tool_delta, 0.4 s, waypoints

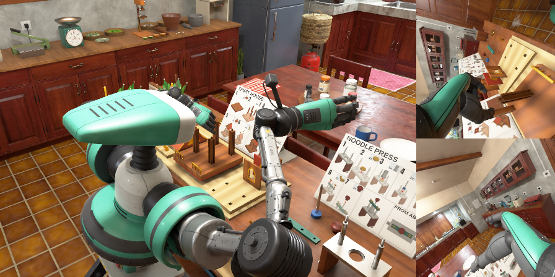R 318 389 850, 52 20 83, 84 -29 -45, 96, tips 15 -12 123, 21 106 124, 4 106 125, -13 107 122, -28 104 102. L 5 743 1340, 48 79 39, -61 -2 79, 24, tips 15 -20 124, 15 -74 126, 6 -43 74, -10 -40 66, -22 -39 59. Base. Camera 986, 0 51 86, 100 0 0

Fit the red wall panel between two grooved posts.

R500500500 L498500496500500500504t500504501i501495501m499499506r500500500l500500500
